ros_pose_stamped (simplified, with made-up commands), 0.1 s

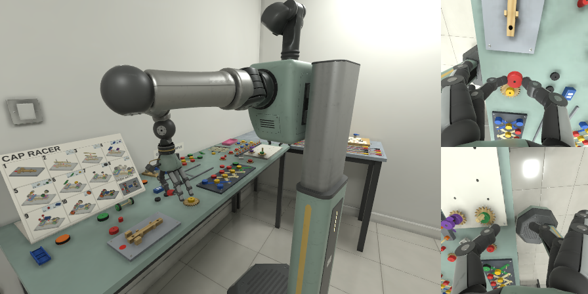R 349 -445 112, 1 0 -100, -98 -20 -1, 51, tips 0 -35 145, 23 100 131, 0 33 147, -23 102 129. L 287 397 99, -3 0 -100, 98 20 -3, 22, tips 0 21 143, 23 -77 145, 0 -19 145, -23 -81 144. Base. Camera -343 751 460, 69 -67 -27, -70 -71 -1
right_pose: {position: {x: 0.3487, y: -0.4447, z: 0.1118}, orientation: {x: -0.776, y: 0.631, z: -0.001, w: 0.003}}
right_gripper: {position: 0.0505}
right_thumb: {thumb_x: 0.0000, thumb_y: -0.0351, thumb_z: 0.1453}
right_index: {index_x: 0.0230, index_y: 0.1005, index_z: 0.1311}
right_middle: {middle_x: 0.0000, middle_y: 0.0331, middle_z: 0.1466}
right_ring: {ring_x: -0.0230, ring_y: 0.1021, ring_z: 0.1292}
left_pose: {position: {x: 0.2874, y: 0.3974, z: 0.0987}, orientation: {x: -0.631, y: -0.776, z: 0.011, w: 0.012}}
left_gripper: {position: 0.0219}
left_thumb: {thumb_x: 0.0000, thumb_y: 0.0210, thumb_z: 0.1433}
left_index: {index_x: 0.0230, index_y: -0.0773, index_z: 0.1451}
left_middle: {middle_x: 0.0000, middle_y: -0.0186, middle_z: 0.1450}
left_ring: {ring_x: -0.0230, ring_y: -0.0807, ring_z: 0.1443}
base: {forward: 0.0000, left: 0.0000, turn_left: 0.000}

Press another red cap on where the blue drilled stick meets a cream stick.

right_pose: {position: {x: 0.3480, y: -0.4444, z: 0.1122}, orientation: {x: -0.776, y: 0.631, z: -0.002, w: 0.003}}
right_gripper: {position: 0.0513}
right_thumb: {thumb_x: 0.0000, thumb_y: -0.0352, thumb_z: 0.1446}
right_index: {index_x: 0.0230, index_y: 0.1028, index_z: 0.1289}
right_middle: {middle_x: 0.0000, middle_y: 0.0331, middle_z: 0.1463}
right_ring: {ring_x: -0.0230, ring_y: 0.1016, ring_z: 0.1298}
left_pose: {position: {x: 0.2879, y: 0.3862, z: 0.0992}, orientation: {x: -0.631, y: -0.776, z: 0.014, w: 0.011}}
left_gripper: {position: 0.0070}
left_thumb: {thumb_x: 0.0000, thumb_y: -0.0146, thumb_z: 0.1223}
left_index: {index_x: 0.0230, index_y: -0.0774, index_z: 0.1451}
left_middle: {middle_x: 0.0000, middle_y: 0.0302, middle_z: 0.1087}
left_ring: {ring_x: -0.0230, ring_y: -0.0801, ring_z: 0.1447}
base: {forward: 0.0000, left: -0.0002, turn_left: -0.001}
